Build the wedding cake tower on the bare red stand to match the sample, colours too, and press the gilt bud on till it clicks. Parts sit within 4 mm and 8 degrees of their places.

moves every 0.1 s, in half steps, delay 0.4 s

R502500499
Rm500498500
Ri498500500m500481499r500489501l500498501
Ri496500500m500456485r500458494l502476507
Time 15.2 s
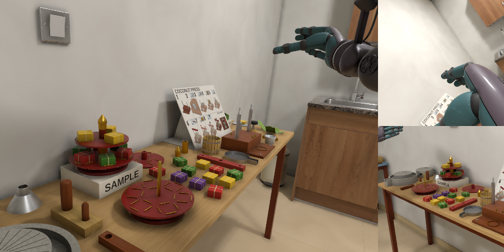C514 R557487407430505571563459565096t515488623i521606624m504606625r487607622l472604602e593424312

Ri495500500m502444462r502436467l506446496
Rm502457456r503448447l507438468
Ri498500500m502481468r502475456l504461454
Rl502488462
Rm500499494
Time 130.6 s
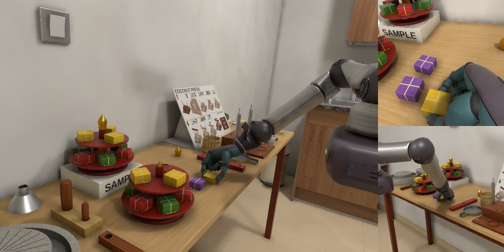C514 R525596452467577445414500552023t515520624i516572625m506544572r490540564l479539557e636504475

R433410448500470500500m500500497r500501497l500500498
R413416430500472500500
R400424421500474500500m500500497l500501498
R394432415500478500500
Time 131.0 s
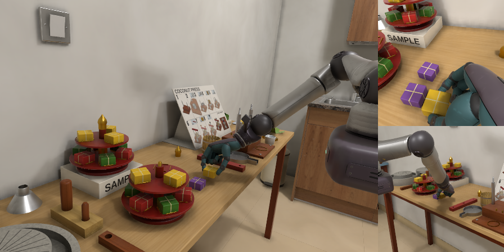C514 R523587451470577443412500547023t515520624i516571625m507544568r490540560l479539554e631491474

R392438413500480502500m500501498r499501499
R392442413500480502500
R394448415500478502500m500501499l500501499
R404458422500476500500r500501499e381468464
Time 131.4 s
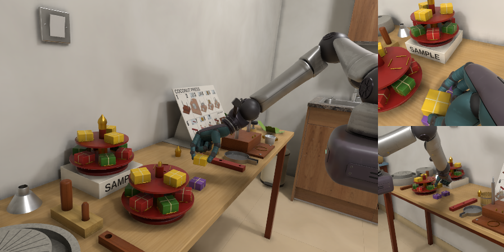C514 R513575443478577440406500535022t515520624i516571625m507544565r491541558l479540552e619482473

R420474434500474500500e395480467
R445498455500476500500
R469518476500482502500
R488520491500488502500
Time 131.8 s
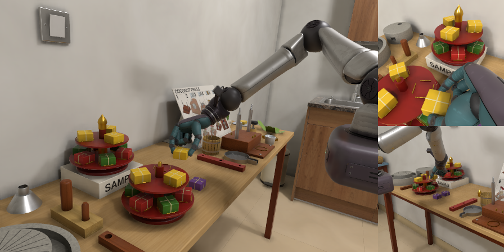C514 R496567429485577438403500524023t515520624i516571625m507545563r490541557l478541552e600475470

R499514498
hold
R502502499
hold
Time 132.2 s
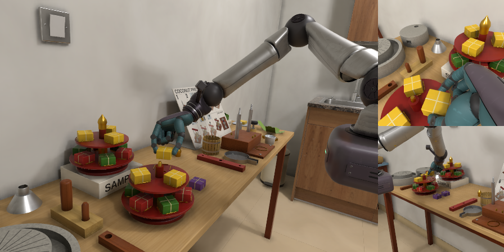C514 R486565421493577436401500511023t515520624i516571625m507545563r490542556l478541551e587474466

hold
hold
hold
Rt502511499r500501499
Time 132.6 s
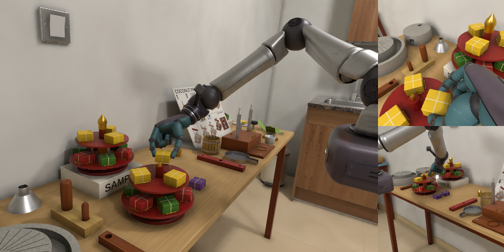C514 R485567421494576436400500509023t515520624i516571625m507545563r490542556l478541551e585476467

hold
R504498501
hold
hold
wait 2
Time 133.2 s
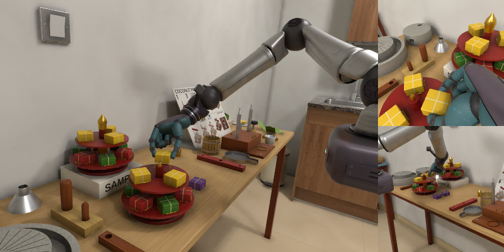C514 R485567421494576436400500509023t516520625i516571625m507545563r490543556l478541551e585476467

R500506500
R500514500
R500522500500498500500
R500526500
R500524500
R500522500
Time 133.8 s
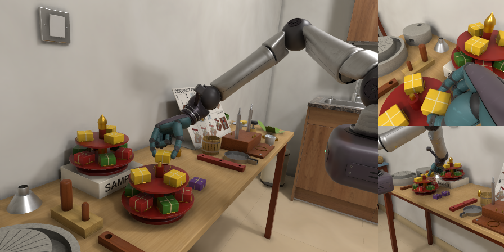C514 R486567421494576436400500509023t516520625i515571625m507545563r490543556l478541551e586476467

R500518500
R502514500
hold
R502504499
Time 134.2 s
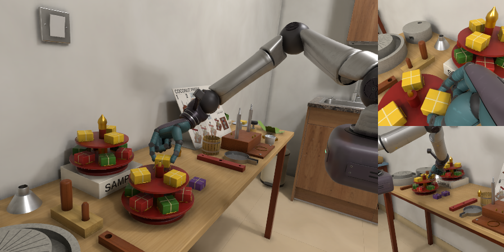C514 R485571421495576436400500508023t516520625i515571625m507545563r490543556l478541551e584480468

hold
hold
hold
Rt500508498i500492498
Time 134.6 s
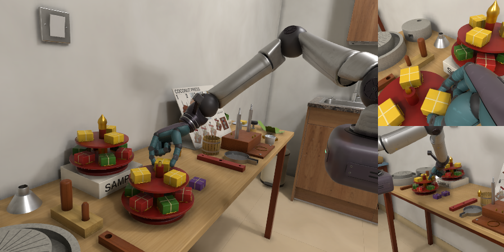C514 R485573421495576436400500508023t516520625i515571625m507545563r490543556l478541551e584482469

Rt500503500i500497500
R502496499t500499500i500501500
R502494500t500497500i500503500
R502482499t500495500i500505500
R502470500500502500500t499493500i500508500m500499505r500498504l500500503
R505466512502510499500t499495500i500506500m500498507l500499503
R508472527502522499500t499498500i500503500m500498508r500498507l501498506
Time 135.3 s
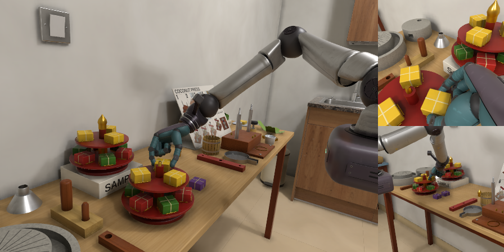C514 R485573421495576436400500508025t516519625i515572625m507545563r490543556l478541551e584482469

R514484557502532499500m500500506r500499505l500499504
R519496587502538499500m500501504r500500504l500500503
R523508613503536497500r500500502l500500502
R524516626503534497500m500500502r500500502
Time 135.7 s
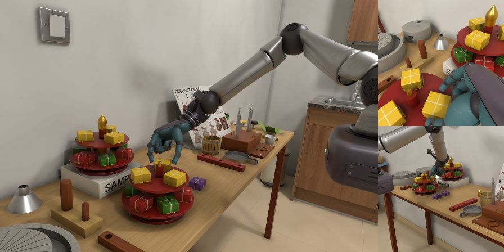C514 R486570422494577436401500510034t515513625i515580625m507543568r490541559l478541553e586477468

R524520632505534497500r500500502
R526522634504536499500l500500501
R528524635504538499500
R528526635505540497500
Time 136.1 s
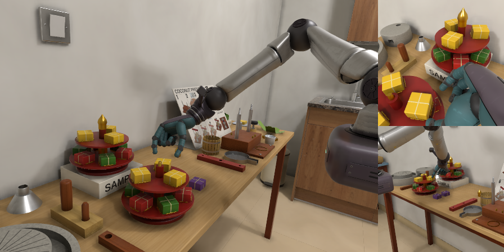C514 R487569433484578439404501526034t515513625i515580625m507544573r490541564l478540557e592476469

R526526634505542497500
R524526634505542497500l501499501
R524526632505542497500
R526526633505542497500
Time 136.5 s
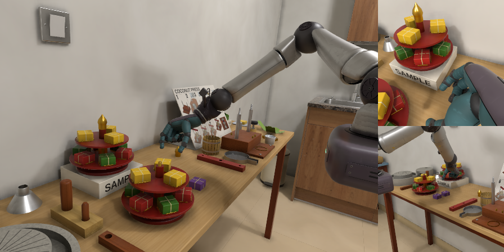C514 R490572453474579444410501544034t515513625i515580625m506543574r490541566l478540559e598478471

R524524632505542497500
R525524628505542497500
R522522617505538497500
R519520602505534497500
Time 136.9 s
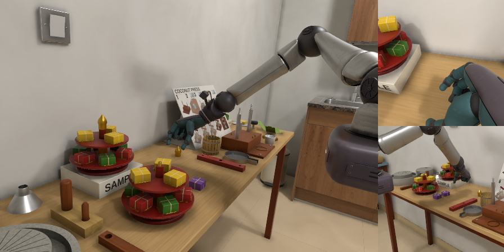C514 R494577477463581454424502565034t515513625i515580625m506543574r490541566l479539560e603481473

R514514582504528499500
R512510565504522499500
R508506541502514500500
hold
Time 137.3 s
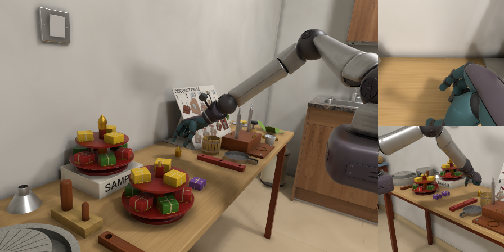C514 R497581497455582465439501579034t515513625i515580625m506543574r490541566l479539560e602483473

hold
hold
hold
hold
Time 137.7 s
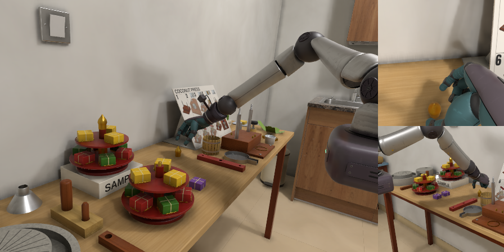C514 R499583507452583471448500585034t515513625i515580625m506543574r490541566l479539560e601484474

R499510496t500503500i500497500
R498522493t500507499i500493499m500500498r500500499l500500498
R492538492t500502500i500498500m499500500r500499500l500501500
R488546491t500506499i500494499m500500499r500500499l500500499
R486546488t500498500i500502500m500500501r500500501l500500501
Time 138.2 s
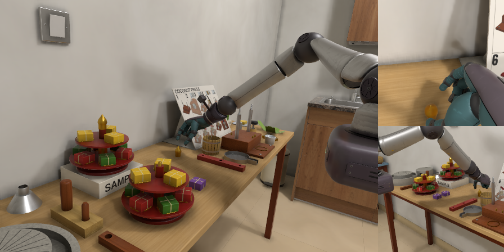C514 R499583508452583471449500586034t515513625i515580625m506543574r490541566l479539560e601485474

R488538491i500502500
R494524492
R497514495500502498500
hold
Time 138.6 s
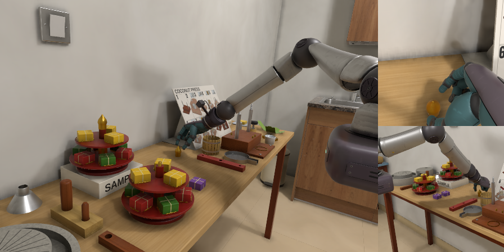C514 R497590507452583471449500586025t515519624i515574625m506543574r490540565l479539559e601491475

R500500498
hold
hold
hold
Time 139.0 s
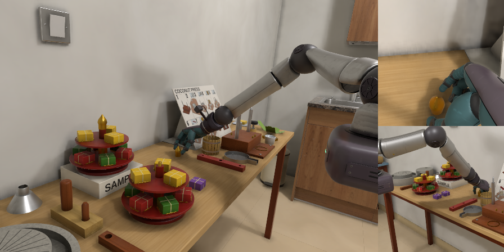C514 R496593506452583471449500586030t515516624i515577625m506543574r490540566l479539560e600494476

R500498498
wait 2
Rt500505500i500496500
R500498498
Rt500505500i500496500
Rt500504500i500496500
Rt500504500i500496500
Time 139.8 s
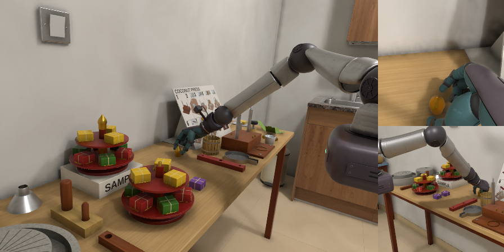C514 R496593506452583472450501586030t515516624i515577625m506543574r490540566l479539560e599493476

Ri500496500
Rt500504500i500496500
Rt500504500i500496500
Rt500504500i500496500
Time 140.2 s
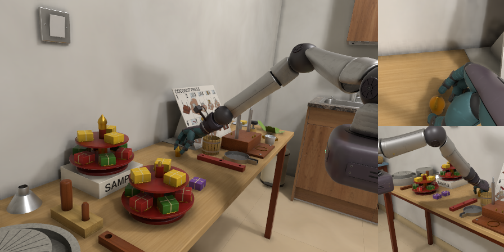C514 R496593506452583472450501586023t515521624i515573625m506543574r490540566l479539560e599493476

Rt500504500i500496500
Rt500504500i500496500
Rt500501500i500499500
R500498498t500506498i500495498m500500498r500500499l500500499
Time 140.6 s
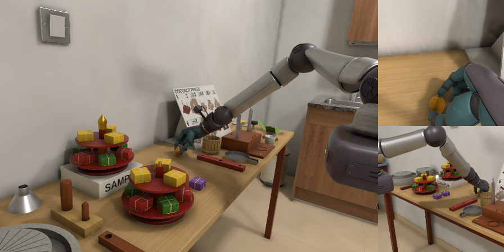C514 R496593506452583472450500586015t515526624i515568625m506543574r490540566l479539560e599493476

Rt500510497i501490497m500500497r500500497l501500497
R500488498t501512497i502488497m500500497
R500470498t501512497i502488497m500500497r500500497
R500454485t501512497m500500497r500500497l501500497
R497442462t501513497i501488497m500500497
R494438433i501487496m500500497r500500497
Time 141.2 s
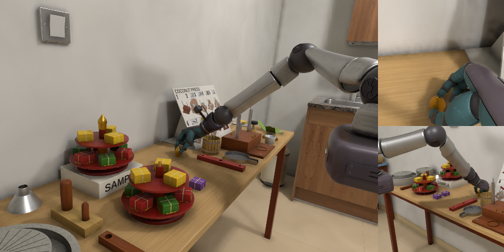C514 R496593506452583472450501586011t515529624i515565625m506543572r490540564l479539558e599493475

R490438402t502514496m500500497r500500497l500500498
R489440382m500500497l500500498e505442481
R486444368m500500497r500501497
R487448365t501513496m500500497l500501499
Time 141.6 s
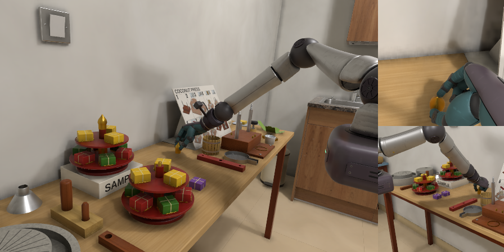C514 R496588505452583472450500586011t515529624i516565625m507544569r490540561l480539555e599488474

R488452361
R486452360
R487452358m500501499r499501499l500501499
R487452358
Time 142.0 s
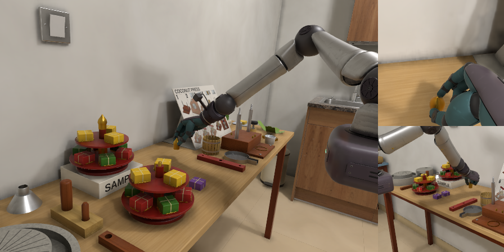C514 R494578487452583472450500587010t515529624i515565625m507544565r491540558l479539553e600476471

R487452358e463458468
R486454360
R486454360i502487496r500502499l500501499
R486454360
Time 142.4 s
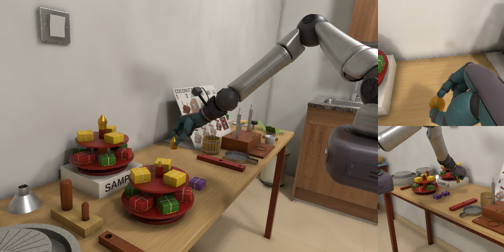C514 R492571468452583472450500587011t515529624i515565625m507544563r490541557l479540552e597471468

R488452361e446462453
R488454361e444466453
R488456361e441470450
R488464369500498500500e438476451
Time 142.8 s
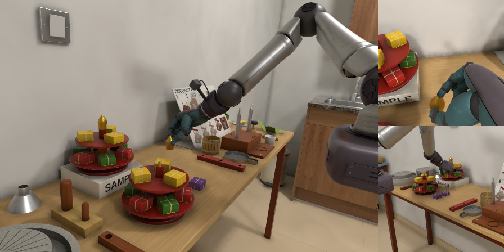C514 R489564447452583472450500587011t515529624i515565625m507545563r490542556l478541551e591464462

R489472380e440486454
R493490405e446500468
R497512437
R500522467
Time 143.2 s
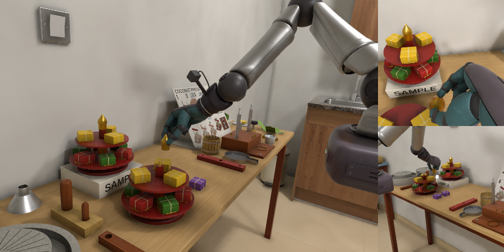C514 R487557425452583472450500586011t515529624i515565625m507545563r490543556l478542550e582458455

R502520486
R501510496
hold
hold
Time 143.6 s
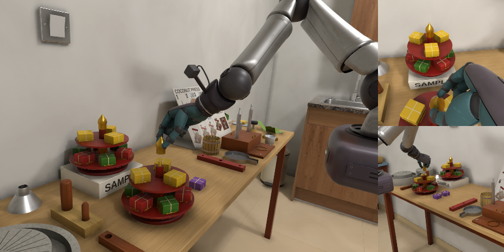C514 R485555408452583472449500586011t515529624i515565625m507545563r490543556l478542550e572458449

hold
hold
hold
R504500501
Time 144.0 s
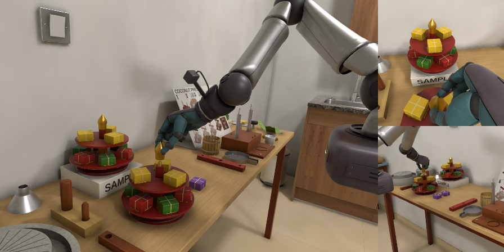C514 R485558407452583472449500586011t515529624i515565625m507545563r490543556l478542550e571460449

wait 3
R504502501
R504504501
R504506501
R502508500
R502510500
R502512500
R502514500
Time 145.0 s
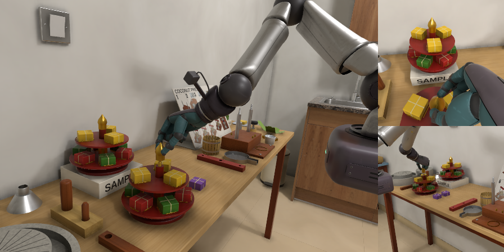C514 R485558408452583472449500586011t515529624i515565625m507545563r490543556l478542550e571460450

R502514500
R502512500t500513496
hold
hold
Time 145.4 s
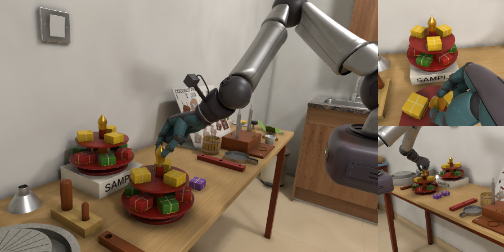C514 R485560408453583472449500586011t515529624i515565625m507545563r490543556l478542550e570461450

hold
hold
R504502501t502524492i504477491m500500501r500499501l500500501
R504506501t504536484i507465483
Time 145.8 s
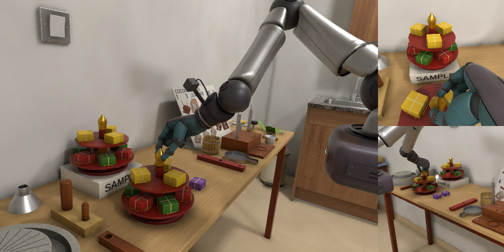C514 R485562408453583472449500586011t515529624i515565625m507545563r490543556l478542550e569463451

R504510501t505540481i508462480
R502512499r500501500
R502514499i508462480m500501499
R502518500
R504520501
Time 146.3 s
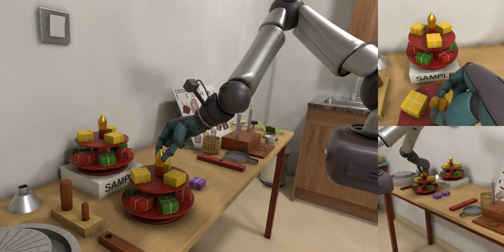C514 R485562408452583472449500586010t514530624i515564625m507545563r490542556l478542551e569463451

R504522501
R502524500t505540480r500500499
hold
hold
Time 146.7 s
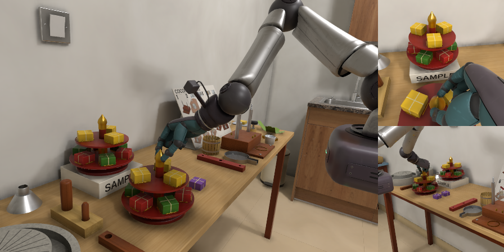C514 R485563408452583472449500586010t515530624i515564625m507545563r490543556l478542551e568464451

hold
R502516499
R502510499
R500504498
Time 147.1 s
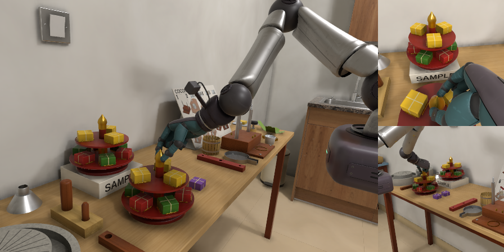C514 R485563408451583472449499586010t517530624i516564625m507545563r490543556l478542551e568465451

R502500499
R502498499
hold
hold
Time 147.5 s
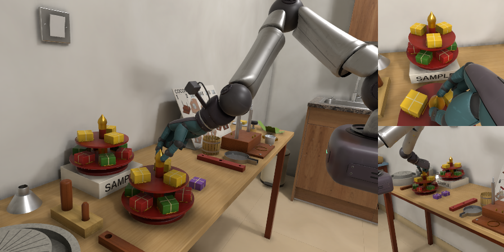C514 R485563408452583472449499586010t517530624i516564625m507545563r490543556l478542551e568464451

hold
Rt504537482i507464482l501500499
R502500500t503530488i505471488
R502498500t502522492i504478492m500500499l500500499
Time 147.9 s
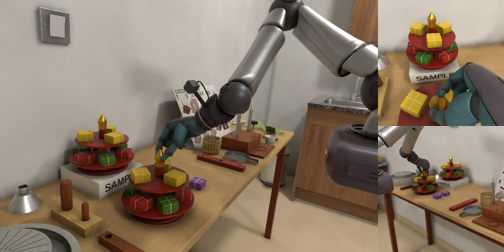C514 R485563408452583472449500586010t516530624i515564625m507545563r490543556l478542551e568463450

R502496500t501516495i502484495
R500494500t501512497i500488497
R502492500t501510497i500490497e503500503
R502492499t502509498i501492498m500500501e503500503
R502492499t502507498i501493498l501500501
Ri501494499m500499502r499500501
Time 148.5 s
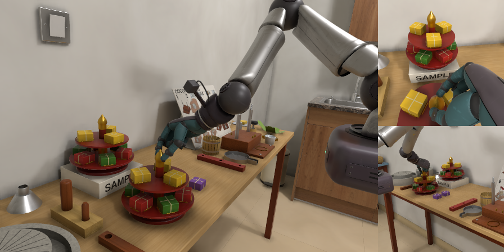C514 R485563408453583472449500586011t516530624i516565625m507545562r490543556l478542550e569463450

R502494500t501505499m500499502
Rt501504499i501495499m500499502r500499502l501499502
Rm500500502r500499502
Rm500500502r500499502
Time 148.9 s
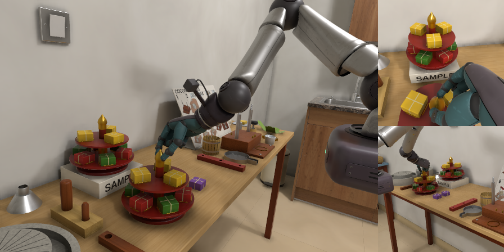C514 R485562408453583472449500586011t516530624i515565625m507545562r490543556l478542550e569463451

Rt500503500i500496499m500500502l500500501
Ri500497499
Rt500501500i500499500m500500499
Rt500499500i500501500r500500499l500500499
R502496499t500497499i500503500
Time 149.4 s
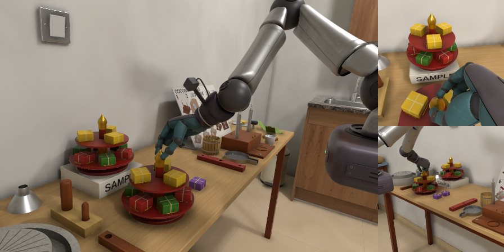C514 R485561408452583472449500586010t516530624i515565625m507544566r490542559l478541553e569463451

R502494499t500495500i500505500
R502482499t500483500i500516500m500499503r500499503l501499502
R504470501t499485500i500514500m500500506r500499505l501499504
R513454507t499489500r500499504
R523440514t499496500m499500506
R543434525r500500502l500500502e579436489
R561432536m500500503r500500502e600432486
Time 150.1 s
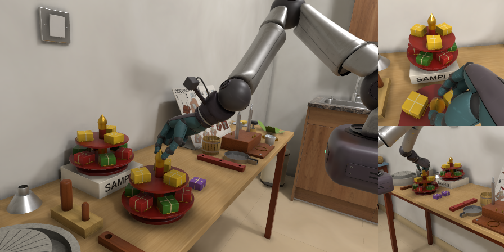C514 R485560408452583472449500586026t516519624i515576626m507544566r490541559l478540553e570461450

R572440541r500500502l500500502e609434484
R573448539m500500501r500500502l500500502e607438478
R565458535e595446475
R555466528e579456475
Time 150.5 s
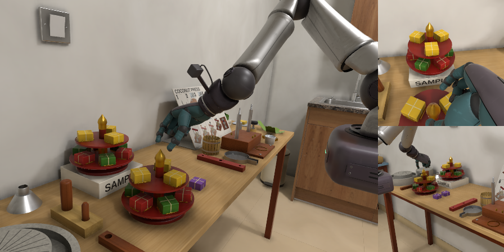C514 R489551410452583472449500586036t515512624i515582625m506543573r490541563l478540557e581452448

R536478520r500499501e552472480
hold
hold
hold
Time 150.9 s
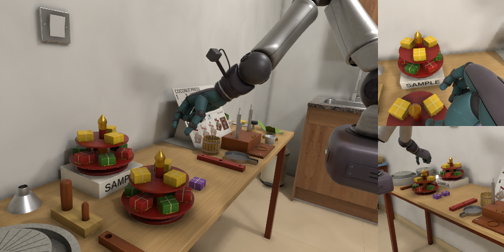C514 R499543416452583472449500586036t515512624i515582625m506543574r490541565l478540559e596443444

hold
hold
hold
hold
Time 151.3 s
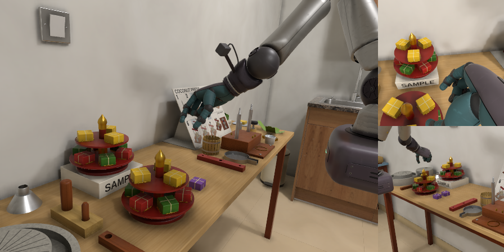C514 R502541418452583472449500586036t515512624i515582625m506543574r490540566l478540559e599441443

hold
hold
hold
hold
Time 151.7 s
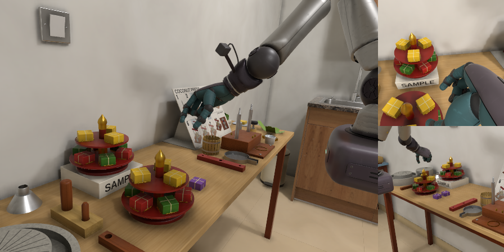C514 R502541418453583472449500586036t515512624i515582625m506543574r490540566l478540559e600441443

hold
hold
hold
hold
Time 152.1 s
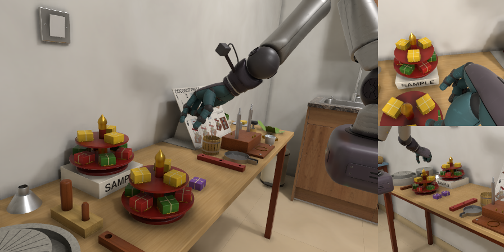C514 R502541418452583472449500586036t515512624i515582625m506543574r490540566l478540559e600441443

done
